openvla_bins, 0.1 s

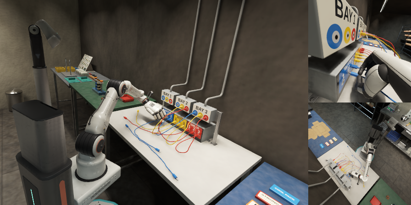R 77 140 1485, 45 80 41, 58 9 -81, 0, tips 24 54 154, 27 76 157, 9 62 99, -14 58 88, -30 56 80. Base. Camera 686, 9 -93 -35

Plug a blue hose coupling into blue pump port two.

131 127 130 128 128 128 0 128 128 128 128 128 128 128 128 128 128 128 128 128 128 128 128 128 128
